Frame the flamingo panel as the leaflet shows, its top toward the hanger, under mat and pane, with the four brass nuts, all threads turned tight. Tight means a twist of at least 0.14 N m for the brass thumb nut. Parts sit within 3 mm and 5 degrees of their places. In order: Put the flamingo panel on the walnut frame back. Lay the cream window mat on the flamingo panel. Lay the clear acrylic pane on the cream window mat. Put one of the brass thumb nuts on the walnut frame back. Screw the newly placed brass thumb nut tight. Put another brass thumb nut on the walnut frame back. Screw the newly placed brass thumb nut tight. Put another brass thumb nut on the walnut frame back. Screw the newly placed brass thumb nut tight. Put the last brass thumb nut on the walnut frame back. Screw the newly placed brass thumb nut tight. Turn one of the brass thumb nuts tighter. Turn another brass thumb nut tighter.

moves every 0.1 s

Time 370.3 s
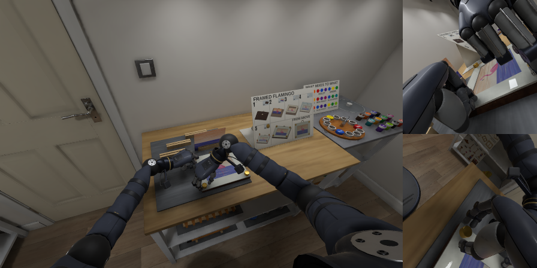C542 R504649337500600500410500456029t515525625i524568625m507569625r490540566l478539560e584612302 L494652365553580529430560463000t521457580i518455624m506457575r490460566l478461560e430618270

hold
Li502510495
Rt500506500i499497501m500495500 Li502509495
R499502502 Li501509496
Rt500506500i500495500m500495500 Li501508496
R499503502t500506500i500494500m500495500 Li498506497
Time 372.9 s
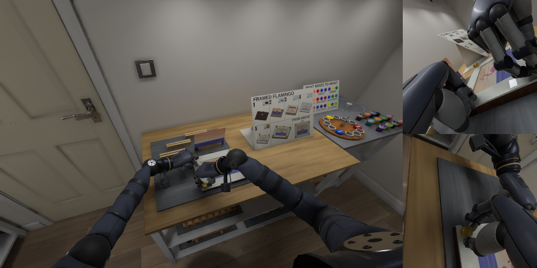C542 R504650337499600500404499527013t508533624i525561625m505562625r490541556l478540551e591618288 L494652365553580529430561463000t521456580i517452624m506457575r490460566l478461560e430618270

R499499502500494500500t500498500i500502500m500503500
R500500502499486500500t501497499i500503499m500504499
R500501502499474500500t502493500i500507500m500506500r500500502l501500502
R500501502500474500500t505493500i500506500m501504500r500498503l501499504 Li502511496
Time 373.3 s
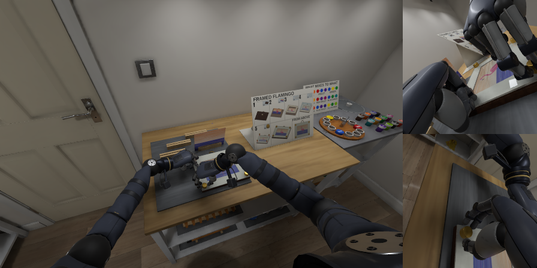C542 R504650337499600500400499500024t510528624i525567625m505568625r490541558l478540553e591615293 L494652365553580529430561463000t521456580i517452624m506457575r490460566l478461560e430618270

R500500503500487500500t505496501i499503501r500499506l501499503
Rr500500504 Li501510496
Rt502500500r500500503l500500502 Li501509496
Rr500500502
Rt501500500r500500502l500500502
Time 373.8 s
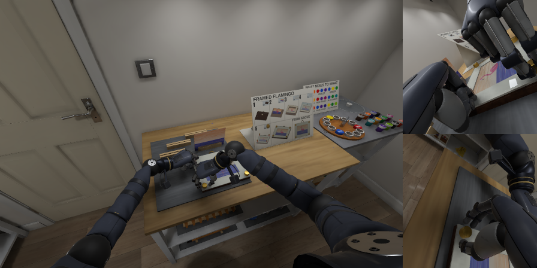C542 R504650337499600500400499493028t514525624i524568626m506568625r490539564l478539557e590614295 L494652365553580529430561463000t521456580i517453624m506457575r490460566l478461560e430618270

Rl500500502
R500502502r500501502
Rl501500502
Li501508497
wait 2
R499502503t500505500i500494500m500496500
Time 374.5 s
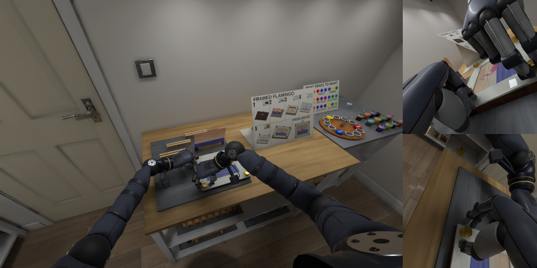C542 R504650337499600500400499494028t515525624i524568626m506568625r490541566l479539560e590614295 L494652365553580529430560463000t521456580i517452624m506457575r490460566l478461560e430618270

R499503503
Rt500505500i500494499m500496500 Li501509496
R500503502t500504500i500493499m500496500
Rt500504500i500499500m500496500 Li500508497
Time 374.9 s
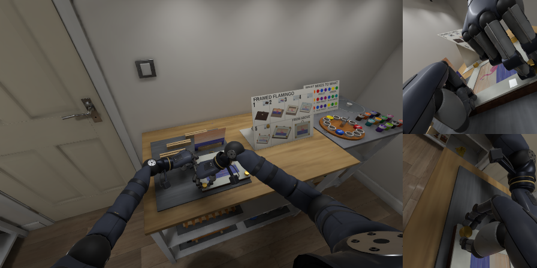C542 R504650337499600500400499494017t515530624i524562625m506563625r490541566l479539560e590614295 L494652365553580529430561463000t521456580i517453624m506457575r490460566l478461560e430618270

Rt500499500m500495500 Li501509496
Rt500501500i499498500m500499500 Li501508496
Rt501513497i498492498m500495498r500500498l500500499
Rt503522493i498488496m499492496r500500497l500500497 Li500508496
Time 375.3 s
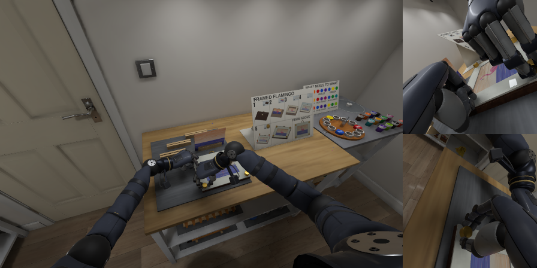C542 R504650337500600500400500494015t514531625i524561626m506561625r490541566l479539560e590614295 L494652365553580529430561463000t521456580i517450625m506457575r490460566l478461560e431618270

R500503503499504500500t503523492i498488496m499491496 Li499506497
R500503502499521500500t503523492i498486496m499490496r500500497l501500497 Li501511496
R500502502500538500500t503523491i497486495m500489495r500500497e506514475 Li502512496
R500503502500547500500t506526489i497485494m500488494l501501498
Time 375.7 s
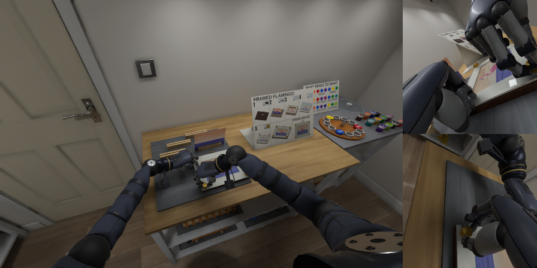C542 R504650337500600500403500522012t511533624i525559626m506561625r491540562l479539556e591617290 L493652365553579529430561463000t521456580i517450625m506457575r490460566l478461560e430618270

R500503503500546500500t508529488i496484494m500486494r500500497l500500498 Li502513495
R500502504500529500500t510530487m499485493l500500498
R501501504500511500500t513530487r499500497l500500498
Rt516530487m499484492l500501498 Li502513495
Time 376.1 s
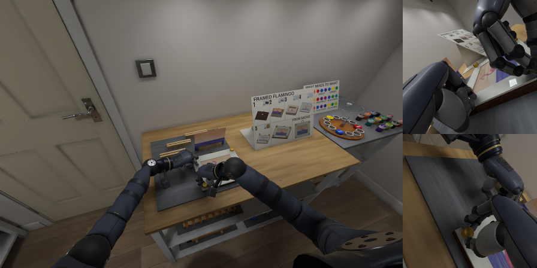C542 R504650337499600500421499561009t506534623i524556625m505561625r490540559l479539553e589622282 L494652365553579529430561463000t521456580i517450625m506457575r490460566l478461560e431618270

L500517500
Rt517530487i497487494r500501498l500501499 Li502513495
R500502502500500500500
hold
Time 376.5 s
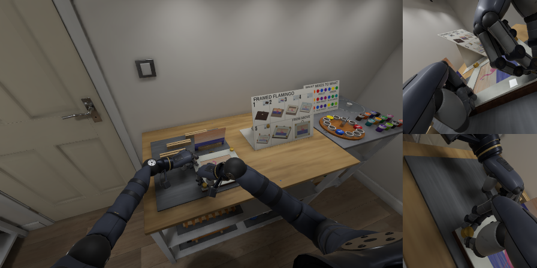C542 R504650337499600500421499561010t507534623i524557625m505561625r490541557l478541552e589622282 L494652365553579529430561463000t521456580i517452625m506457575r490460566l478461560e431618270

Rt517530487r500502499l500501499
L498518499
Rt514524491i497488495m500487494
Rt506510498i499496499m500495498r500499500
Rt500499500i500501500m500501500l500499501 Li502511495
Rt500498500i500502500m500502500
R500502503t501497500i500503500m500503500
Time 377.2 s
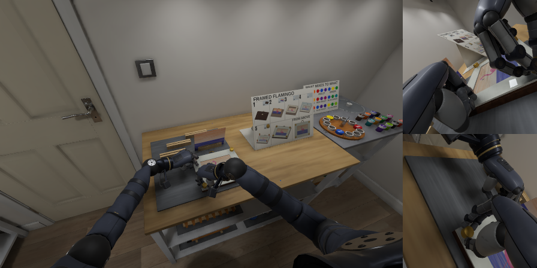C542 R504650336499600500421499561013t506532623i525558625m505563625r490541556l478541551e589622282 L494652365553579529430561463000t521456580i517451625m506457575r490460566l478461560e430618270

Rt501496500i500504500m500503500 Li502513494
Rt505491501i501511500m500509500r500499504l501499503 Li502512495
Rt507491501i500512500m501508500 Li502511495
Rt506495501i499507500m501507500r500499507l501498504
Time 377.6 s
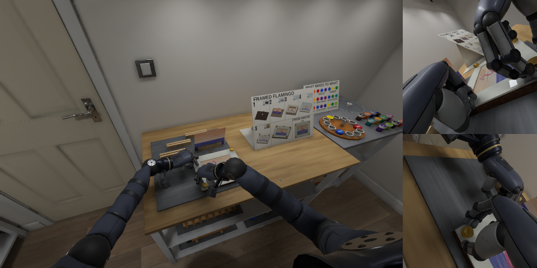C542 R504650337499600500421499561030t511524624i525569625m505570625r490540559l478540554e589622282 L494652365553579529430561463000t521456580i517451625m506457575r490460566l478461560e430618270

Rt503500500i498501500m501504500l500499505 Li502514494
R500501502r500500504 Li501510496
R500494503500500499500t501501500 Li500515494
R502487504r500500502l501500501 Li496514494
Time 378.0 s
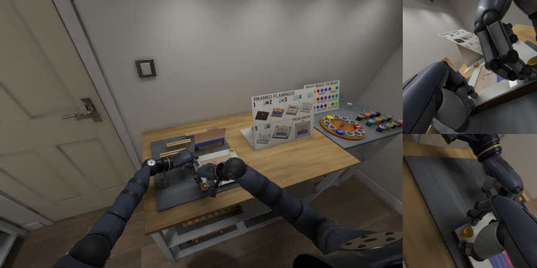C542 R504649337499600500421499561033t514524624i523570625m506574625r490540565l478539559e589622282 L494652365554579529430561463000t521456580i518450625m506457575r490460566l478461560e431618270

R506481508m500497500 Li502515494
R512479514499501500500m500496500 L499517501i503516493
R522477524499502500500m500496500
R533477532
